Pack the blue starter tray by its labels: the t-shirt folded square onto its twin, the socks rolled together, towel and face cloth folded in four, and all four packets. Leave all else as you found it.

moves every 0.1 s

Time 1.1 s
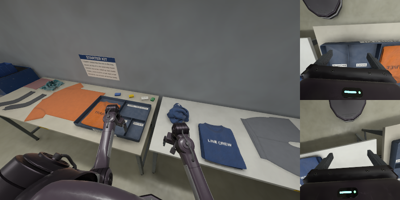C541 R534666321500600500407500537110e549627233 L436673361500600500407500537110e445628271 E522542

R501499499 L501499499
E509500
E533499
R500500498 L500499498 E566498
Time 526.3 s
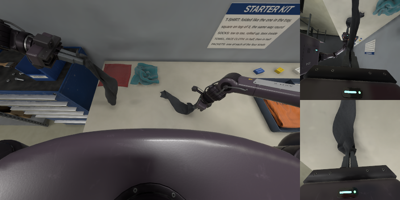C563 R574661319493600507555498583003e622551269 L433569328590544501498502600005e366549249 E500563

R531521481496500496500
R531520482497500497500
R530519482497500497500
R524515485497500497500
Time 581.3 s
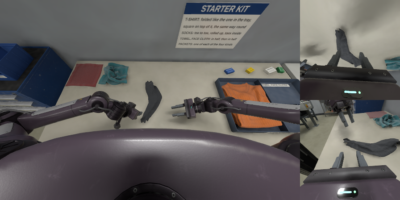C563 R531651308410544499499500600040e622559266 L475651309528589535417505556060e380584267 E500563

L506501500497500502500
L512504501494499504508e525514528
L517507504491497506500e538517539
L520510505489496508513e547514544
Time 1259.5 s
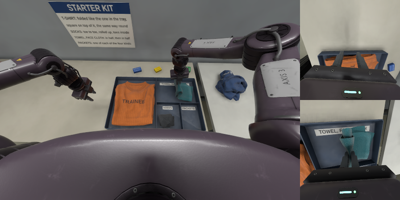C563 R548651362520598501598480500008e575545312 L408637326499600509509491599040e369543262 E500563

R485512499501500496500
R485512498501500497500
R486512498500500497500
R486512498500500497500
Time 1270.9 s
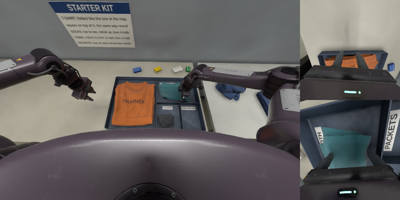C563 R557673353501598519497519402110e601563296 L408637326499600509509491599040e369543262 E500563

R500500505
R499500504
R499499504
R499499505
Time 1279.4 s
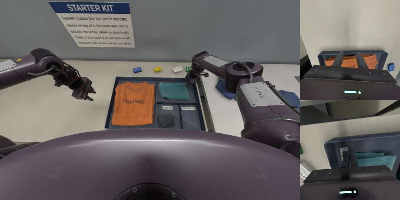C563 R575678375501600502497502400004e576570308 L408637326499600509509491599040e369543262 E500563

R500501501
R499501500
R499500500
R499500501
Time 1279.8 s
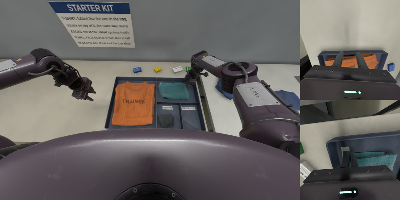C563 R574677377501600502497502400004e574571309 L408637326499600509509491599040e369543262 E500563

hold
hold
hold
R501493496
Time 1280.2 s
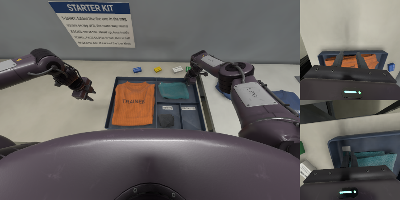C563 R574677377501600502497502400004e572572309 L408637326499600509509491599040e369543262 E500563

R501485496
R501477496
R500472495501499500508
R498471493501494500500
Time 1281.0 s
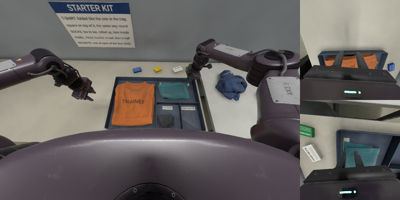C563 R570658374500600504518504402027e588557306 L408637326499600509509491599040e369543262 E500563

R489482493501485500506
R490484493501485500500
R491485494502485500504
R492486494502485499500
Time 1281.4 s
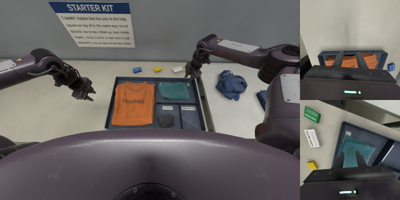C563 R566651372499600506540506409037e593552304 L408637326499600509509491599040e369543262 E500563

R493487494502485499504
R494487494502485499500
R494488494503485499503e503489498 Le502499504
R494489494503485499500
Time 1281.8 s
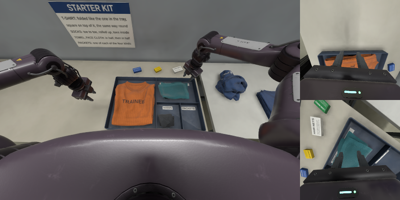C563 R562645370499599510561508421044e595547302 L408637326499600509509491599040e369543262 E500563

R495490493502485498504
R495491494502485498500
R495493495503485499500
R496495495502488500500
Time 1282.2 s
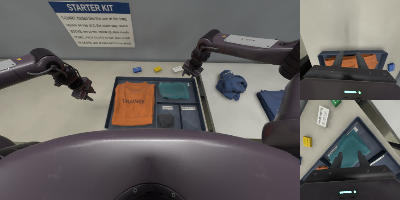C563 R560642368499599514577509437048e598543300 L408637326499600509509491599040e369543262 E500563

R498496496501492500500
R500498497501496500500
R500499498500499500503
R500500499500500500500
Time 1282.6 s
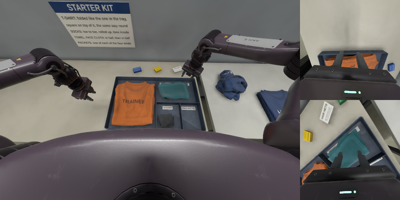C563 R559641367498599515582510444048e599543299 L408637326499600509509491599040e369543262 E500563

hold
hold
hold
hold
hold
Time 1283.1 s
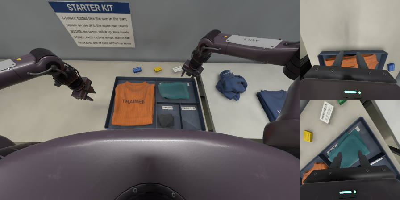C563 R559641367498599515582510444051e599543299 L408637326499600509509491599040e369543262 E500563

B503500500
B511500500
B522500500
R501501502 B532500500
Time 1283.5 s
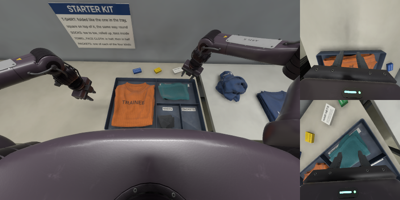C562 R559640368498599515582510444051e599543302 L408637327499600510509490599040e369543265 E500563

B537500500
B536500500
B531500500
B522500500
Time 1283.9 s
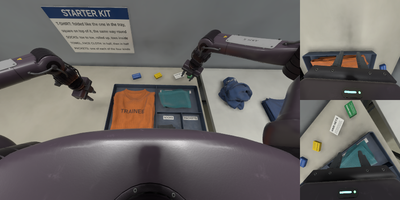C563 R559642366498599514582510444051e599543297 L408638326499600509509491599040e369543260 E500563

B510500500
hold
hold
hold
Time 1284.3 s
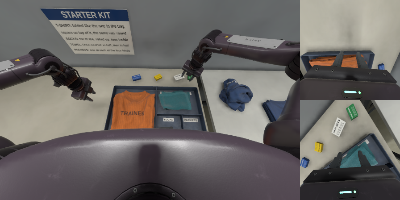C563 R559640366498599515582510444051e600542299 L408637326499600510509490599040e369543261 E500563

hold
hold
hold
R500499498
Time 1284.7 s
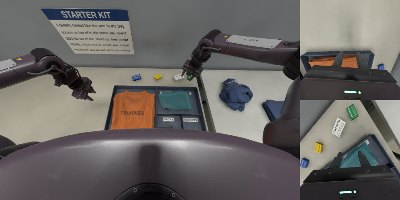C563 R559641367498599515582510444051e599543299 L408637326499600509509491599040e369543262 E500563

hold
hold
R500499499500502500500 L510499501
R500500500499504501500 L520500504500500499495
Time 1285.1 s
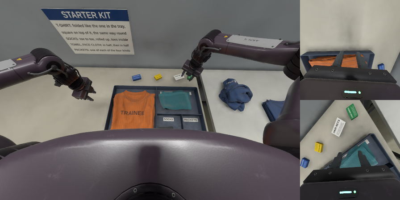C563 R559641367498599515581510443051e599543300 L409637327499600510509491599040e370543264 E500563

R501501500499507501500 L531500507500499498500
R501501499499509502500 L539500508
R500501498498510502500 L544499508500499498500
R501501498498510502500 L544500508501499498494e519494533
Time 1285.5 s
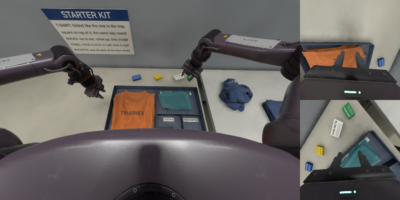C563 R559641367498599513575510434051e598544300 L422637330501600509508491599035e375541275 E500563

R500501498499509502500 L542500508501499498500e522495533
R500502498499509501500 L542500508500499498500e523498532
R499502498498510501500 L542501508500499497500e526499531
R499502499498510502495 L542501509501499497494
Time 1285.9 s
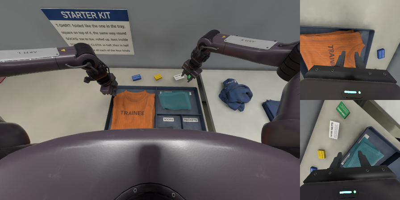C563 R559642366497599511562510422051e597545300 L443638334505599510505490599029e384539289 E500563

R500502499499509502500 L541501509
R499502499499509502500 L542501509500499498500
R499502498498510501500 L542502509500499498500
R499502498498510501500 L542501509501499498495
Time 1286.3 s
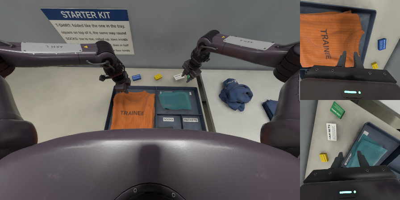C563 R558644366496600509550509414046e597547301 L462639339507599510503490599023e396541300 E500563

R499502499499509502500 L542502509501499497500
R498503499499509502500 L543502510e536503520
R498503499498510501500 L546502512500500498500
R498502499498510501500 L549502513500500498494
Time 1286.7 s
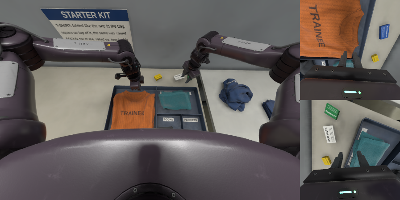C563 R558645367495600507536508407046e596549301 L481640344510599511502489599018e412543308 E500563

R498503499498510501500 L549504513500499497500
R497503499499510501496 L549504513
R496503500499510501500 L547505512501500498500e545508509
R497504500498510501500 L545506511501500497496
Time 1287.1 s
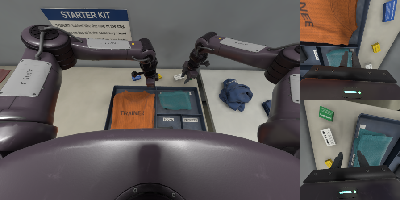C563 R557647367494600505521506403046e594551302 L503642350513599511501489599012e431547313 E500563

R497505499498510501500 L540508511501499498500
R497506499499510501500 L536509509501499498500
R498507499499510501500 L530509507501500497500
R498509499499510501500 L523512504
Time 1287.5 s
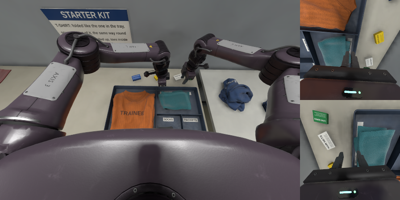C563 R556650367493600504506504400042e593553303 L519646355517598511500488599006e446552314 E500563

R498516499499507501500 L516520502501499499500
R499522499 L511528500501499499504
R499523498 L506529499500500499504
R499519499 L502524499500500499504
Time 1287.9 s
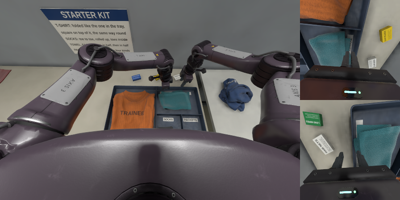C563 R556658367492600503500503400042e590558304 L525656356517598512499488599006e454559312 E500563

R499510499 L499513499501500500504
R499502498500500500500 L499503499501500500497
R499499498 L499499498
hold
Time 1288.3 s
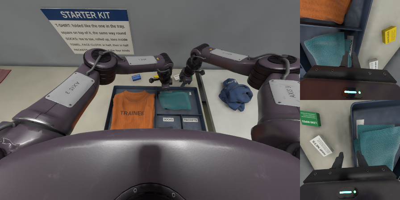C563 R556662367492600503500503400042e590560304 L526661356518598512499488599010e456562311 E500563

hold
hold
hold
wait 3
R498498498 L498498499
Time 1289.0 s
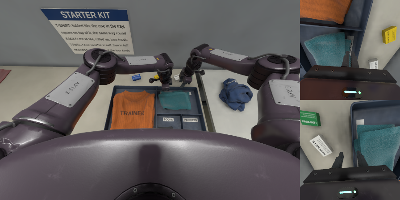C563 R556662367492600503500503400042e589560304 L526661356518598512499488599005e455562311 E500563

hold
L498499499
hold
hold
R500503498 L499503499e506501498
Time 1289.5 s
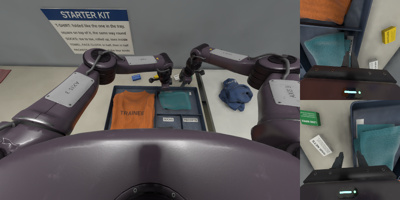C563 R555662367492600503500503400042e590560304 L525661356518598512499488599005e455561311 E500563

R500508498 L499509498e508504497
R500515499 L499514498
R500518499 L498518499
R500520498 L498520499
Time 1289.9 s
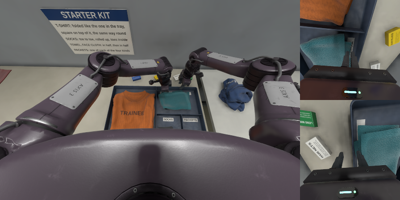C563 R556668367492600503500503400042e587563304 L525667356518598512499488599005e458565310 E500563

R499519499 L499520498
R500516499e487508505 L499516498
R500510499 L499510499
R500504499 L499504499
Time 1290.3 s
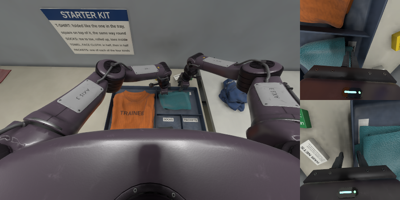C563 R556675367492600503500503400042e584566305 L525675356518598512499488599005e461569308 E500563

hold
R499499498 L498500498
hold
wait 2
R499500498
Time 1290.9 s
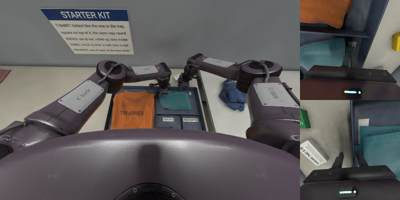C563 R556676367492600503500503400042e584567305 L525675356518598512499488599005e461570308 E500563

L498500498
R499500499
hold
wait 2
R499500498
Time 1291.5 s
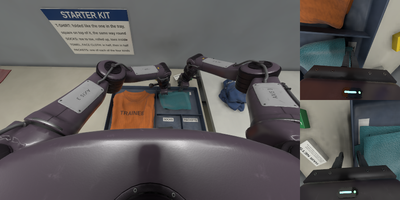C563 R556676367492600503500503400042e584567305 L525675356518598512499488599004e461570308 E500563

hold
hold
hold
R500500499
R501500499
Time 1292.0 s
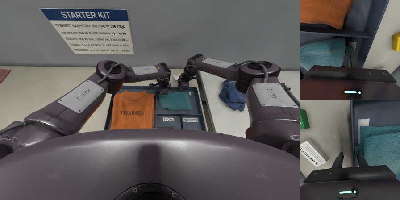C563 R556677367492600503500503400042e584567305 L525675356518598512499488599004e461570308 E500563

R502499498
R503499498
R502500499
R502500499
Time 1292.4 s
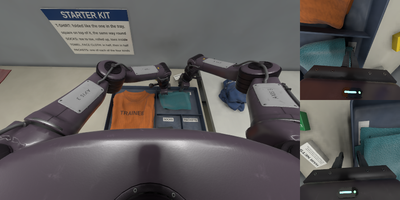C563 R557677367492600503500503400042e584567305 L525675356518598512499488599004e461570308 E500563

R502500498
R503500498
R503500498
R504500498
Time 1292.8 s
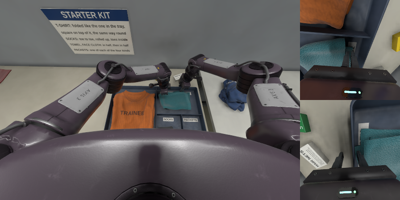C563 R559677367492600503500503400042e585567305 L525675356518598512499488599004e461570308 E500563

R504500499
R504500499
R504500498
R504501498
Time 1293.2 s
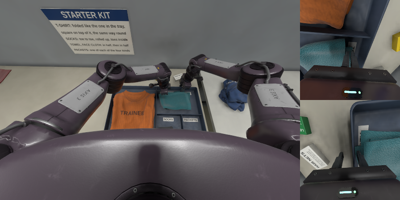C563 R560677367492600503499503400042e585567305 L525675356518598512499488599004e461570308 E500563

R504501499
R504500499
R504500498
R504501498 L499500499
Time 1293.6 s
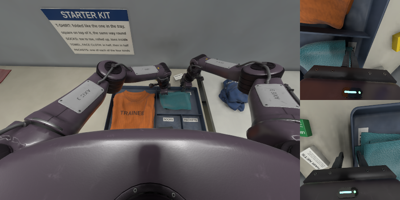C563 R561677367492600503499503400042e586567304 L525675357518598512499488599004e461570308 E500563

R504500498
R504500498
R504501499
hold
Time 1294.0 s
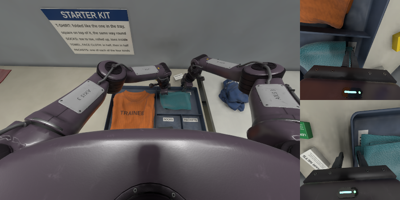C563 R563677367492600503499503400042e586567304 L525675357518598512499488599004e461570308 E500563

hold
hold
R501494498 L498495498
R501487498 L498490498
R499479499 L499484499
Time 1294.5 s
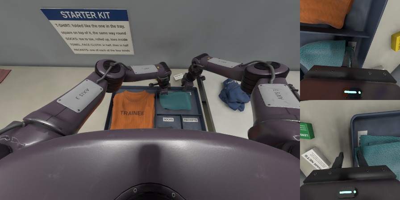C563 R563675367492600503500503400042e588566303 L525674356518598512499488599005e460569308 E500563

R498473498 L499479498
R499470499 L498477497
R499471498 L498478498
R499476498 L499483499
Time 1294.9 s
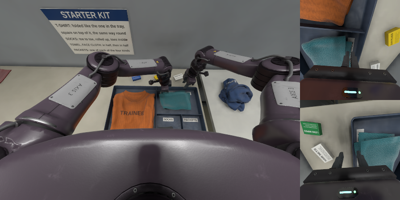C563 R563663367492600503500503400042e593559302 L525665356518598512499488599005e456563311 E500563

R499483499 L499487499
R499491499
hold
L498499498
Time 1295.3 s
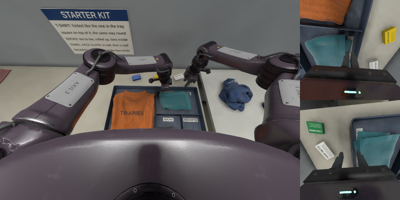C563 R563658367492600503500503400042e594557302 L525662356518598512499488599005e455562311 E500563

hold
hold
R498493496 L492491497500500501505
R497485494500500500503 L484482495499500501512
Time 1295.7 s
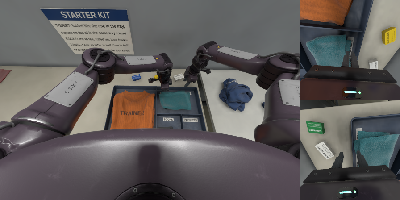C563 R562658366492600503500503400042e594557301 L524660356517598512499488599005e453561312 E500563

R494476491 L474472494499499502500
R491471489500500501500 L467466492499499503520e472476506
R488471487e506486496 L464466491499500504500e471474503
R487476487500499501505 L463473490499500504507e472480501
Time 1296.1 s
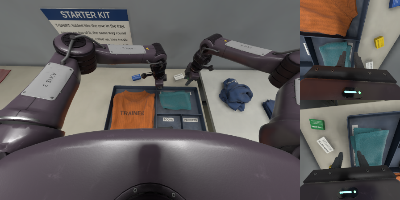C563 R559646363491600503500503400045e599551299 L511647353513599511499489599025e440551314 E500563

R486484487 L462482490499499503500e470486499
R484492487500500501500 L461491491499499503500
R481496486 L460496491499500503500
R479499485500500502500 L459498490499500502505
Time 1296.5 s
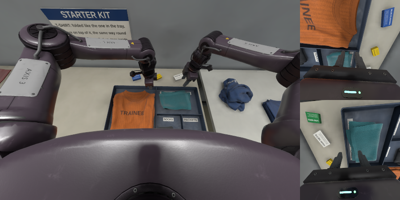C563 R553642357490599503500503400050e601550297 L495642349508599510499490599032e426546313 E500563

R476500485 L458499489499500502500
R474499485500500502500 L457500489498500502500
R470499484500500502500 L456500489498500502500e469494489
R468500483500500502500 L456500489499500502506
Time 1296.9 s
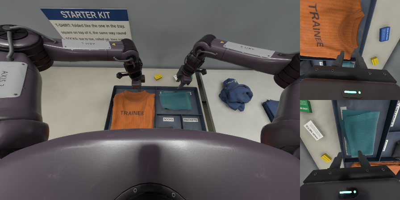C563 R542642351487599503500503400050e600551298 L476642345506600508499492600037e411544308 E500563

R465499483500500502500 L456499489499500502500
R463499482501500502500 L455500488499500502500
R461499482501500502500e486503510 L454500488499500502500
R459499482500500502500e481503513 L453500487499500502506
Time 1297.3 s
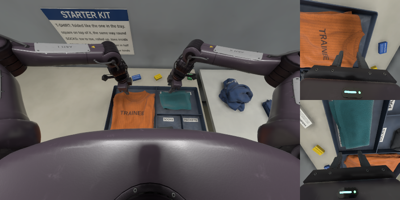C563 R526642344484599504500504400050e596553301 L457642340503600507499493600043e397543300 E500563

R456499482500500502500e478505514 L452499487499500502500
R456500481500500502500e476507514 L453500487499500502500
R463499484500500502500e480505511 L462499490499500502500
R474499488e484504508 L473499493
